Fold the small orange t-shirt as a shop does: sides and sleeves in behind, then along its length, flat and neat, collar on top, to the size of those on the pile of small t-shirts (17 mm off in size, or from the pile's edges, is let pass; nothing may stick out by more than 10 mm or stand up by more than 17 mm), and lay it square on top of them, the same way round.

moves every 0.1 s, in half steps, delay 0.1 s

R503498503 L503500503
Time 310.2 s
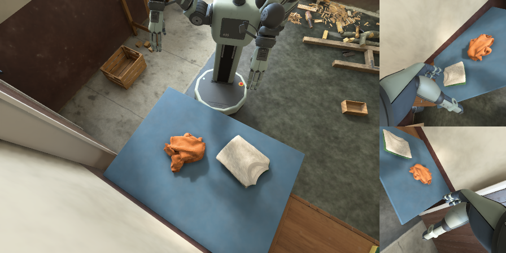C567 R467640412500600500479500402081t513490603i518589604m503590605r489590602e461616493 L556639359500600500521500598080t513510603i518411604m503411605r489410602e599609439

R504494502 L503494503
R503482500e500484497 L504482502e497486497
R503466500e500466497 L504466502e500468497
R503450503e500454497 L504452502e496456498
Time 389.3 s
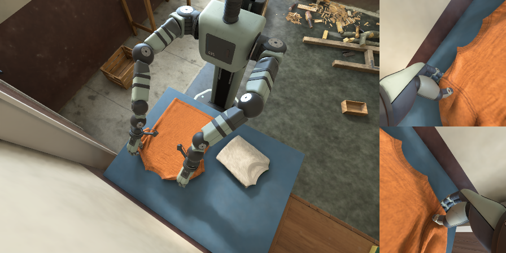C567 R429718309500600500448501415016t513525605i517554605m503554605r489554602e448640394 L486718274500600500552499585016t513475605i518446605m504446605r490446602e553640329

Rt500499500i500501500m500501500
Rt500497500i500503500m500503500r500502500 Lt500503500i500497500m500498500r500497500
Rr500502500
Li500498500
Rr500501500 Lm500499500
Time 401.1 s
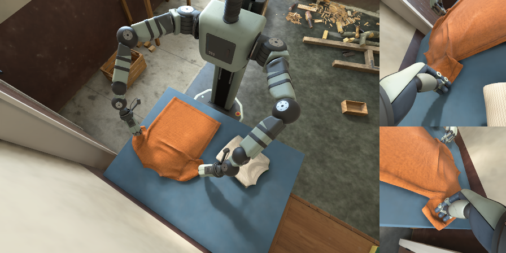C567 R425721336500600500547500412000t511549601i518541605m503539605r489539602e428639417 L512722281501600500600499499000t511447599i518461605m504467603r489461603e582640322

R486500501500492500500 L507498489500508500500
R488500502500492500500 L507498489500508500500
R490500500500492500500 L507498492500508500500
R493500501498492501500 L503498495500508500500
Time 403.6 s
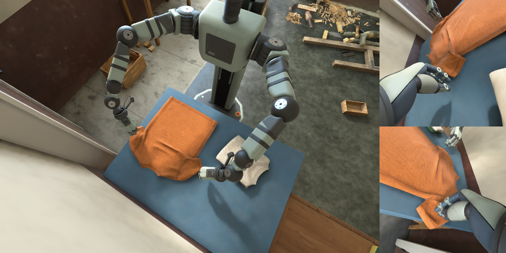C567 R422715336500600500554500416000t512544601i518541605m504541604r489544602e429637416 L514715278501600500600499491000t509466606i522453604m502454604r489455602e581637323

R507456512500514500500t499488503m499505502r500502500e492478525 L507456512500486500500t501502500i498499501m501499501r500498500
R510448522500520500500t499484503i501508502m499508502r500505500 L514448517498482501500t502505500i498496501m501496501r500495500
R515442531500522500500t499487503i501506502m499505502r500501500 L520442522499480498500t501501500i499499501m500499501r500498500
R519436539500520500500t499485503i501508502m500507502r500504500 L525436528500480500500t501504499i499497500m500496500r500496500e551468513
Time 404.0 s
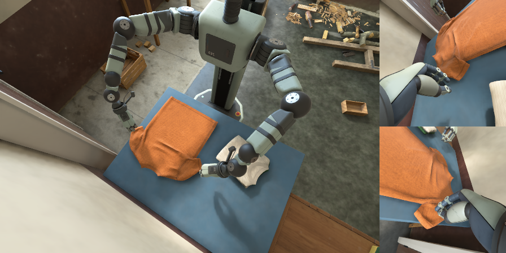C567 R423705339500600500545500411000t512538602i520546606m503545605r489548602e428631422 L516705280500600500600500501006t510470606i520451604m503451604r489451602e587630324

R521434545500520500500t500494501i499502501m500502501r500501500 L528434534500480500500t501500499i499500500m500500501r500499500
R522432549499520498500t500494501i499504500m501505500r500505500 L532432536500480500500t501504499i499497500m500497500r500497500
R526432551499520498500t501499500i499500499m500501499r500501500 L533432538500480500500t501502500i499499501m500499500r500499500
R524434552502520499500t501496500i499504499m500504499r500504500 L534434539500480500500t501505500i499496501m500496500r500496500
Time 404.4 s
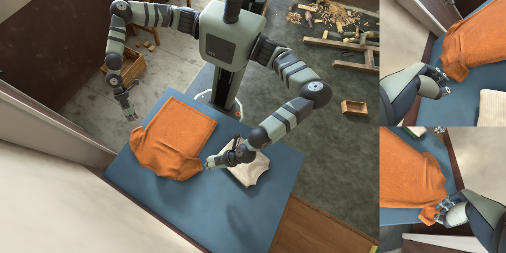C567 R427692348500600500532500405011t511527604i519551607m503550606r489551602e425622436 L522692287500600500599500515011t511472604i519449605m503449605r489449602e599623328

R523436551502520499500t501499500i499501499m500501500r500501500 L533436538500480500500t501501500i499499500m500499500r500498500
R522440546502520499500t501497501i499504499m501504500r500504500 L530440535502480499500t501504500i499496500m500496500r500496500
R520446543500520500500i499502499m501502500r500502500 L528446531502480499500t501501500i499499500m500499500r500499500
R516454536500520500500t501496501i500505500m500505500r500505500 L524454527500480500500t500504500i500496500m500496500r500496500
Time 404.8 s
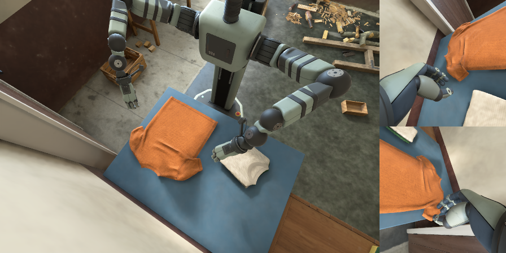C567 R432679358500600500518500402016t512525604i518553605m503553605r489554602e426617449 L528679294500600500596499529017t512476605i518445605m503445605r489445602e610617334

R514460530500518500500t500493500i500507500m500507500r500507500 L520462522500482500500t500506500i500494500m500494500r500494500
R509476518502512499500t500490500i500510500m500510500r500510500 L514476514500488500500t500509500i500491500m500491500r500491500
R503490507t500489500i500511500m500511500r500511500 Lt500511500i500490500m500490500r500490500
Rt500490500i500510500m500510500r500510500 Lt500511500i500490500m500490500r500490500
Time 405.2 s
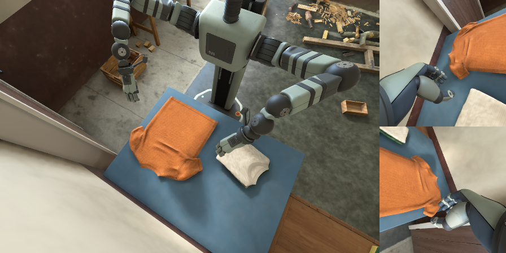C567 R434672363500600500507500400033t512517604i518562605m503562605r489563602e427614455 L532672298500600500592500540032t512483605i518438605m503438605r489437602e615614337

Rt500493500
L500500503
hold
R503498503
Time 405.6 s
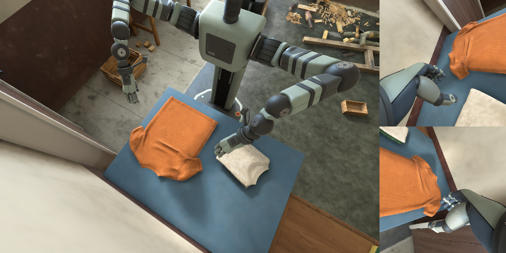C567 R434673363500600501507501400049t512509605i518570605m503570605r489571602e427614455 L532673298500600500592500540049t512492605i518430605m503430605r489429602e615614338

L501498504
L500500503
hold
hold
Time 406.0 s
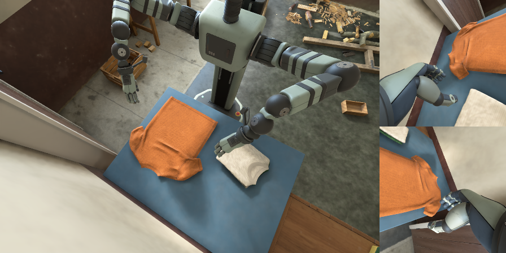C567 R434672363500600501507501400049t512508605i518570605m503570605r489571602e427614455 L531673298500600500592500540049t512492605i518430605m503430605r489429602e615614338

hold
B502499500
B511493501
B523486502
B531481502
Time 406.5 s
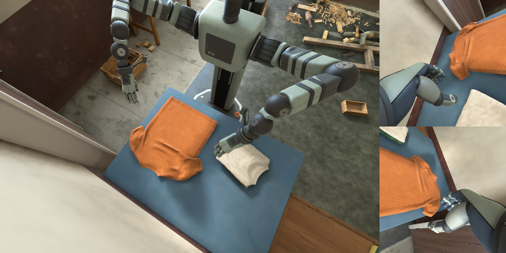C567 R433672362500600500507500400049t512508605i518570605m503570605r489571602e426614454 L530672297500600500592500540049t512492605i518430605m503430605r489429602e614614337

L487502497500498497500 B529482502
B518488501
R509494508498500501500
hold
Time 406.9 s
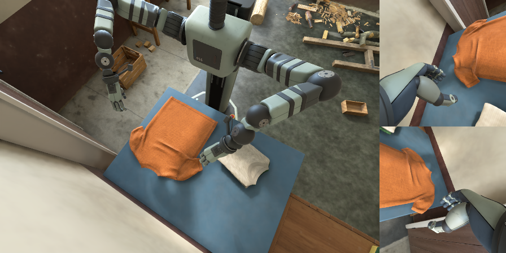C567 R419674354501600501507501400049t512508605i518570605m503570605r489571602e414614448 L516674290502600501591498541050t512492605i518430605m503430605r489429602e602614331

hold
hold
hold
hold
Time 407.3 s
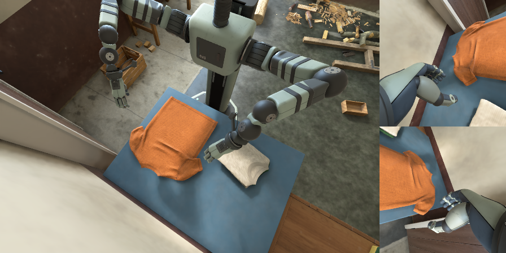C567 R423672357500600500507500400049t512508605i518570605m503570605r489571602e414614449 L521672292500600500591500541050t512492605i518430605m503430605r489429602e603614332

hold
hold
hold
hold
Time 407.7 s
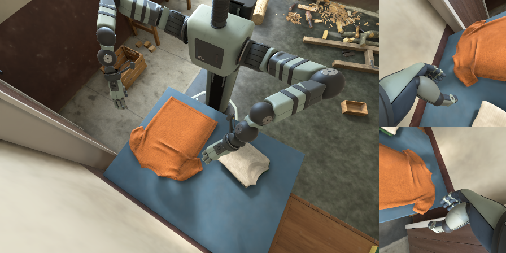C567 R422673356500600500507500400049t512508605i518570605m503570605r489571602e414614448 L519672292501600500591499541050t512492605i518430605m503430605r489429602e603614332

R499506498497494500500 L490506513500508500500t500499500
R496512495496490498500r501500500 L481512528500516500500r500501500
R496516495493488498500 L475516543499520498500i500501500m500501500
R496516495492486496500t500501500i500499500m500499500r500499500 L473518550499520498500t500499500
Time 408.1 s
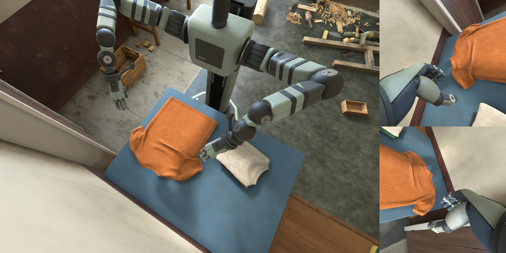C567 R421674355501600498512498401050t512508605i518570605m503570605r490571602e414615449 L517674295501600500594499534049t512491605i518430605m503430605r489430602e602614331

R498520494492486496500 L470522555500518500500t500495500i500503500
R498524491493486498500m500499500 L467524558502518499500t500499500i500501500m500501500r500501500
R497526490493486498500 L463528563502520499500t500496500i500503500m500502500
R496526488493486498500 L460530568500520500500t500501500i500501500r500501500
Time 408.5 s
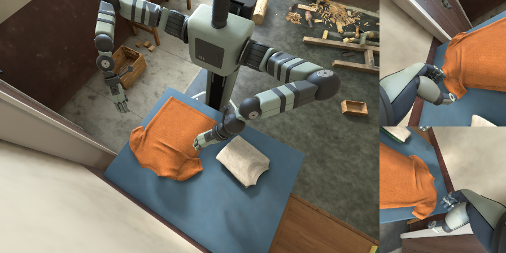C567 R421679353503600493522493403048t512509605i518570605m503569605r489570602e412619449 L510679307502600500598498521045t512489605i518432605m503431605r489430602e599613330

R496528488495488497500t500501500i500499500r500499500 L457532574500518500500r500501500
R496530488493488498500m500499500 L455530578500518500500t500501500r500501500
R496532488493486498500t500505500i500497500 L454532580500520500500r500501500e445502483
R496532488493486498500t500501500i500499500 L453534582500520500500t500499500m500501500r500501500e439504482
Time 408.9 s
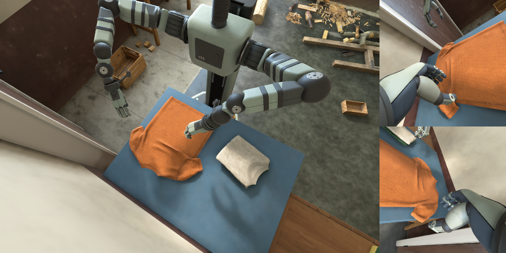C567 R420685350506599489531488406047t513510605i518569605m503569605r489569602e411623446 L501686322502600499600498508044t512489605i518433605m503432605r489431602e591612328

R496532485493486498500 L453536582500518500500t500496500i500503500r500501500e429504485
R496534485493486498500t500499500m500499500r500499500 L453536582500518500500t500499500i500501500r500501500e423502490
R496534485493488498500 L451536583500520500500m500501500r500501500e417506493
R497532487493488498500 L450536584500520500500t500500499r500501500e411510495
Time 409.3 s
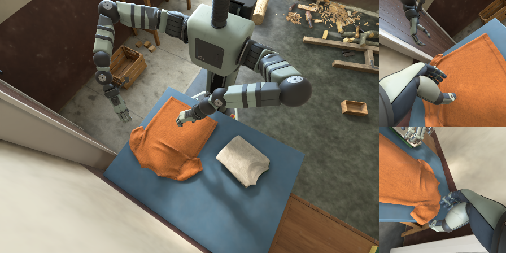C567 R418692347510598486540483410045t512511605i518568605m503568605r489569602e409626442 L491693339503600499600497494041t512487605i518434605m503433605r489432602e577612325

R497532487493486498500 L451534583500518500500t500500499r500501500e410514500
R496532485493486498500r500499500 L453534582502518499500t500499500i500501500m500501500r500501500
R497532484493486498500t500501500i500499500m500499500 L454534580502520499500t500496500i500502500r500501500
R497528487493486498500 L456532576500520500500t500499500i500501500r500501500
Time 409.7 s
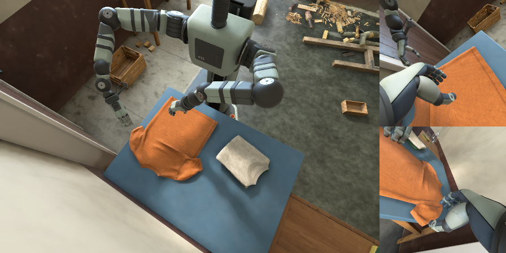C567 R417699343513597482548478415044t512511605i518568605m503568605r489568602e409631437 L480701356504600499598496480040t513487604i518434605m503434605r489433602e558614325

R498528488493488498500t500505500i500497500m500499500 L458530572500518500500t500497500i500502500m500501500r500501500
R498526488493488498500t500501500i500499500r500499500 L460530571500518500500t500501500i500501500r500502500
R498524488495486497500 L463528566500520500500m500501500r500501500
R498524488493486498500t500499500m500499500 L465524562500520500500t500501500m500501500r500501500e439530521
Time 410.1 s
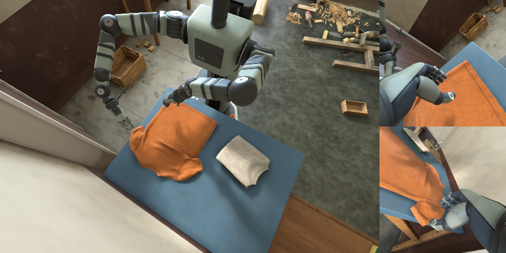C567 R416705340517596479555473421040t513513605i518566605m503567605r489567602e409635432 L471708371504600498594495467037t513485604i518436605m503435605r490435602e541618329

R498522488493486498500 L470522555500518500500m500501500
R501518492493486498500r500499500 L473520550500518500500t500499500i500501500m500501500r500501500
R501514494493486498500i500499500 L478518543500520500500t500497500i500502500
R499512496493488498500 L482514535500518500500t501490499i500506499m500502500
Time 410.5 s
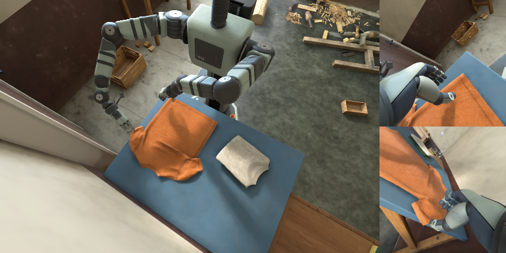C567 R416710338522595477562468428041t512513605i518566605m503566605r489567602e409640427 L464712382505600497589495454036t513485604i518437605m503436605r490436602e529623334

R500508497496492498500 L491508520500512500500t500500501i500500499m500501500
Lt500502500i500498500
hold
Lt500502500
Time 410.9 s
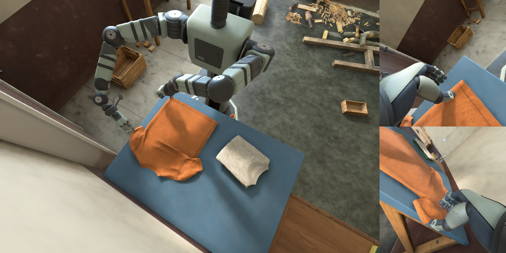C567 R415712337524594475565466432040t512513605i518565605m503566605r489566602e409643424 L462714385505600497585494448033t513483604i518437605m503437605r490436602e525625337

hold
hold
R503498500 L502498499
L503498497
hold
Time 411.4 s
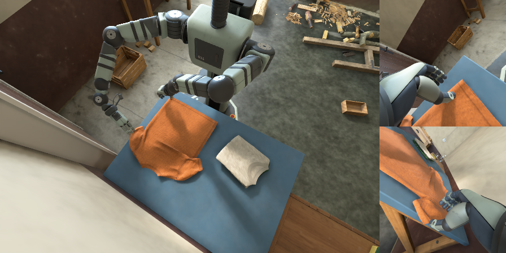C567 R415712337524594475565466432040t512513605i518565605m503566605r489566602e409643424 L462714385505600497585494448035t513484604i518437605m503437605r490436602e525625337

L504500499
hold
hold
R503504507495506497500 L501504502
R503512513491512492500 L503510500
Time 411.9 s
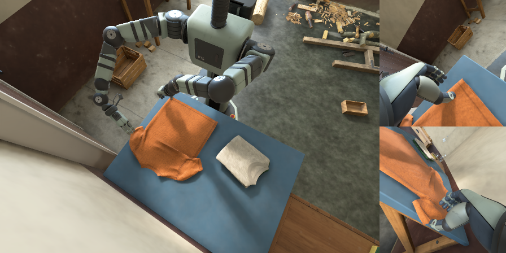C567 R415712337524594475565466432040t512513605i518565605m503566605r489566602e409643424 L462714385505600497585495448035t513484604i518437605m503437605r490436602e525625336

R502522519488516489500 L501516502
R501524517487514490500 L503520503
R503526516487514490500 L504520502
R503524513487514490500 L504518502
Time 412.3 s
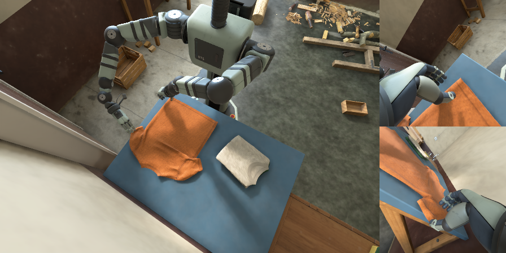C567 R415716340527590466556457429040t512513605i518565605m503566605r489566602e408649431 L462717385505600497585494448035t513484604i518437605m503437605r490436602e524627337

R505520506 L503516500
R506518501 L503514500
R507514497 L503510500
R506512498 L503508500
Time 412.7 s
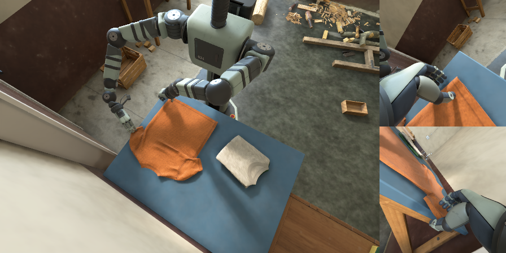C567 R416720341529587459550450429040t512513605i518565605m503566605r489566602e408654434 L462721385505600497585494448035t513484604i518437605m503437605r490436602e524630336

hold
R503500500 L503504500
hold
hold
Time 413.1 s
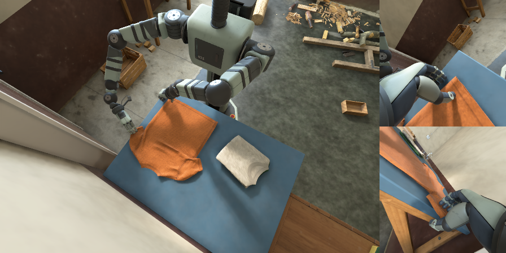C567 R416722341529587459550450429040t512513605i518565605m503566605r489566602e408655433 L462722385504600497585495448034t513485604i518438605m503438605r490436602e523630336

R503498500 Li500499501m500499501
hold
R504498499r500497500 Lt500499500r500503500
Rt501510499i500495500m500497500 L506504498t500492499i500503500m500502500r500507500
R506496498t500501500i500499500m500499500r500499500 L507504497t501482496i500509498m500505499
R506496498t500503500i500496500m500496500r500497500 L509504495t503470490i499517495m500509497r500505500
R506496498t500503500i500495500m500495500r500495500 L510504497497500497500t503474490i499517495m500510497r500504500
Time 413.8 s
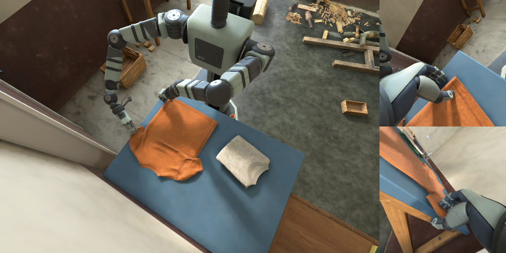C567 R416722340529587459550450429033t513518604i518563605m503564605r489564602e408655433 L462722385504600498585495448024t513477603i518440605m503440605r490442602e524630336

R506498498t500504500m500495500 L509500498t503479490i500514495m500509497r500504500
R506496498t500504500i500495500m500495500r500495500 Lt503481490i500514495m501508498r500505500
R506496498t500504500m500496500r500496500 L506498498t502484492i500513496r500504500
Rt500504500i500496500m500495500r500495500 L506500498499500498500t502482489i499516494m500505499r500504500
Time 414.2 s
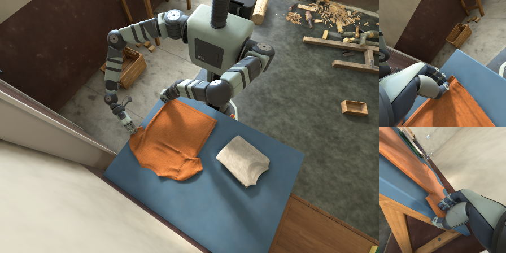C567 R417722339529587459550450429026t513520604i518558605m504559605r489559602e408655432 L463722384505600497585494448000t515460599i518449603m503451602r490447602e524630336

R504498499t500504500i500497500m500496500 L506500498t501484492i499515495m500505500r500504500
R504498499t500504500i500495500m500495500r500495500 L507500499499500498500t502481489i499517494m500506499r500504500
R504498499t500504500 L506500498499500498500t502482490
R506498498t499504500i500495500m500495500r500495500 L507502497497500497500t503477486i500520491m500507497r500503500
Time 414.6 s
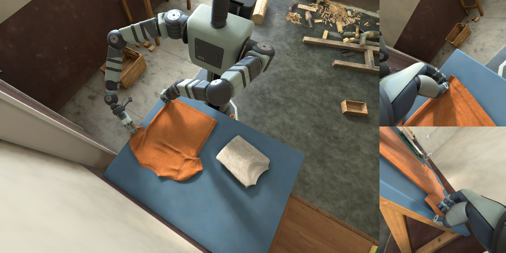C567 R418721339529587459550450429016t513525605i518553605m504553605r489553602e408655432 L464722384506600496585493448000t514460600i517450604m504453603r490452603e524629336

Rt499505500 L507502497i500520491
R504496499t500505500i500495500m500495500r500495500 L509502498497500497500t503476485i500521491m501508497
R504496499t500505500i500495500m500495500r500495500 L509502498t503475484i498522490r500502500
Rt500500499i500494500m500495500r500495500 Li497522490
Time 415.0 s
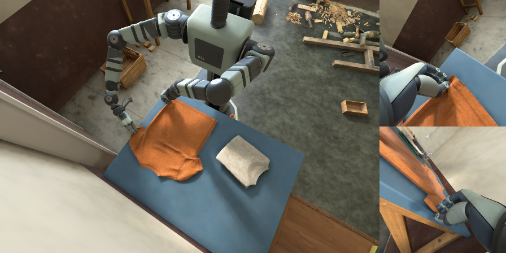C567 R418721339529587459550450429007t512529605i518548606m504548605r489548602e408655432 L464722383508600495585491448000t516459600i520450605m504458601r490454603e524629337

Rt500499499i500494499m500494499r500495500 Lm500504498
R504498499i500494498m500494499r500495500 Lt502476484i497523489m500505498r500502499
Ri500495498m500495500r500495500
Rt502511497i499495498m500498498 Li498524489
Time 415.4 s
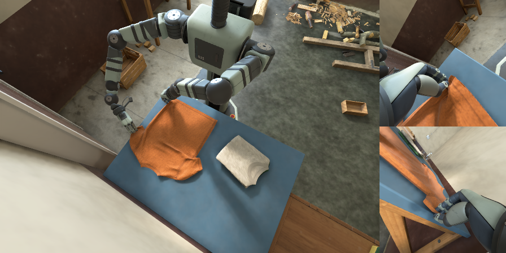C567 R418721338529587459550450429001t512528604i518541605m503542605r489542602e408654432 L465722383508600495585490448000t515458600i518450605m504458602r490456602e524628337

Rt501509498i499497499m500500499 Lm500505498r500501500
Rt501509498 Lt502475483
Rt501510497i500496498m500498499 Li497524488m500505497r500501500
Rt502511497i500494498 Lt503474482i498525488m500505497r500501500
Rt502512497
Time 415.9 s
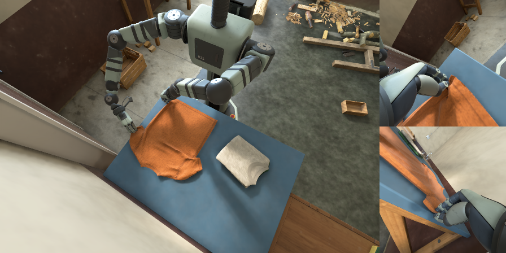C567 R418721338529587459550450429000t512529604i517541605m503542605r489539602e408654432 L465722383508600495585490448000t516458601i519451606m504459602r490458602e524628337

Rt502513496i499493497m501497498 L504504499499500498500
R504498499t502515495i499491496m501495498 Lm501505498r500501500
Rt502516494
Rt502517494i499490496m500494498
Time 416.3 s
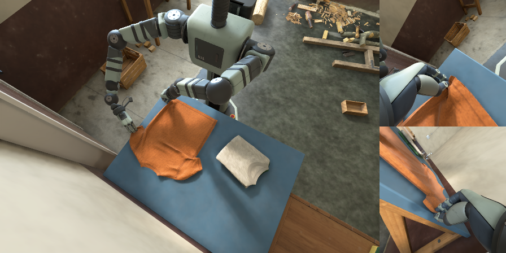C567 R418721339529587459550450429000t512530604i518542605m504542605r489539602e408654432 L465722384509599495585490448000t515458601i517451606m503460602r489459602e524628337

R504500499t502518493i498489495m500494497 Lt503473481
Rt502519493
R504498499t502521492i497487494m501493497
R504492499t502522491 L505500496
R504484499 L506494498
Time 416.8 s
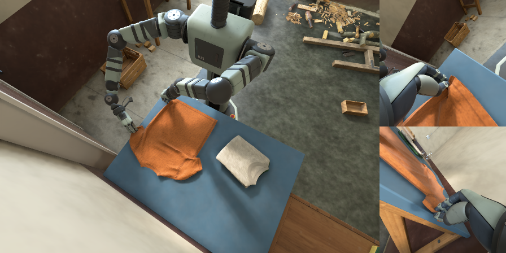C567 R418721338529587459550450429000t513531604i520541605m504541606r489538602e408654431 L465722384509599495585490448000t515458601i517451606m504460602r489459602e524628337

R506476498t501516494i496490496m500494497 L504490499
R507470497t501511497i497494498m499496498 L506486501501500502500
R509470498501500502500t501512496i498492497 L506486501
R512468496503498503500t502514495i500491496m500495497 L506486498501500502500
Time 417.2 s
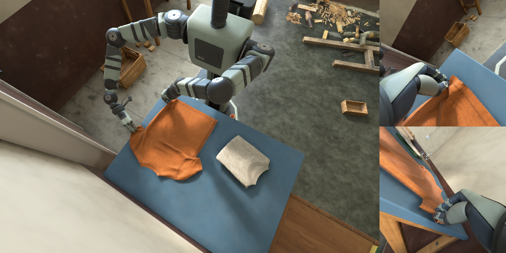C567 R419716338528587459550450429000t512530605i518542605m503541606r489538602e408652432 L465720383509600495585490448000t515458601i517451606m504460602r490459602e525627336

R517468492504498505500t502515495i498490496 L507486497503500503500
R520468489505496506500t502516494m501495497 L510486497
R523468487505496506500t502517494i498489495e502480490 L512484496501500504500e517500486
R527466486508496507500t503518493i499488495m500494497e503478485 L513484494502500506500
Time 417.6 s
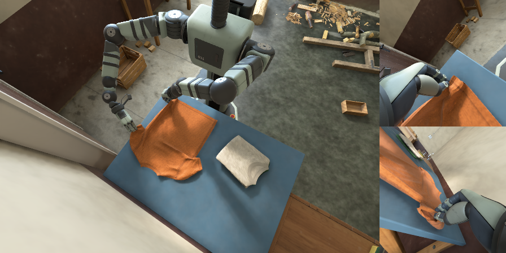C567 R422710336526589463553454428000t511531605i517541605m504540605r489538602e408647432 L467717382507600496585492448000t515458601i517451606m504460602r490459602e527625335

R530468483509496508500t503519493e505476481 L515486493502500506500
R536468478510494510500t503520492i497487494e509468470 L517486492505500506500
R541470477510492510500m501494497e511470466 L519486492505500506500
R541474477510492510500e514468463 L521490491503500507500
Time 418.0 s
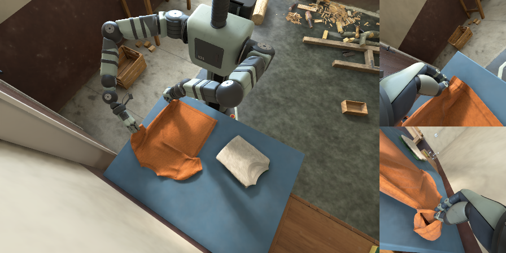C567 R428704332522593469558462428000t512531604i518541605m502539605r489538602e409641429 L469714381503600499585497448000t515458601i517451606m504460602r489459602e532625331

R529484485506494508500t503520492e510480474 L515494493502500506500
hold
R501498502
hold
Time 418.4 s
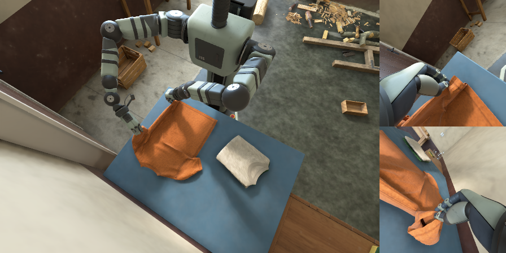C567 R433702330519595474562468428000t512531604i518542605m502539605r489538602e410636424 L471713379499600500585501448000t515458601i517451606m504460602r490459602e536625329

L501498502
hold
hold
L504498499
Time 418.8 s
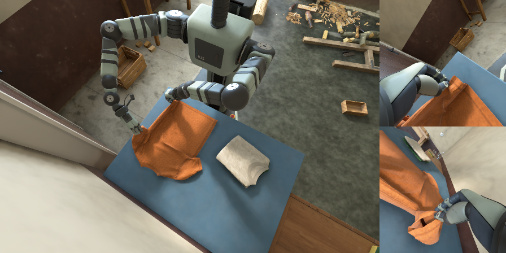C567 R432702330519595474562467428000t512531604i518542605m502539605r489538602e410637424 L471713380500600500585500448000t515458601i517451606m504460602r490459602e536625329

hold
hold
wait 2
R521490488505498506500 L512496496503500503500
R542484476510494510500 L518492491505500506500
